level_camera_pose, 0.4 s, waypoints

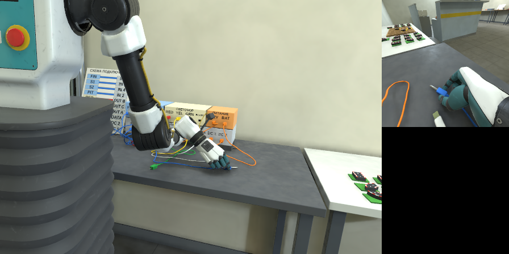R 161 381 992, 54 79 28, 45 1 -89, 5, tips 15 31 124, 16 59 125, 7 44 67, -10 40 59, -21 40 53. Base. Camera 395, 1 23 97, 100 -6 0
R540595498554579528545501411005t500500500i500500500m500500500r500500500l500500500 B500500500

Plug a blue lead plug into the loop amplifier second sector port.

R540589499553579530549500413000t501511497i502489496m500501496r499502498l500501498
